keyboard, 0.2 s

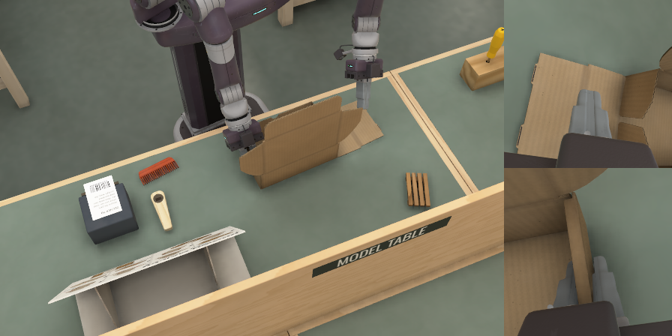R -55 1351 844, 23 81 -53, -91 -1 -41, 13. L 251 1289 1001, -2 74 -67, -84 -37 -39, 0. Base. Camera 1380, -4 85 53, 100 4 0

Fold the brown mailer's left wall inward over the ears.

R> x13 L> d20 f8 w11 i5 l11
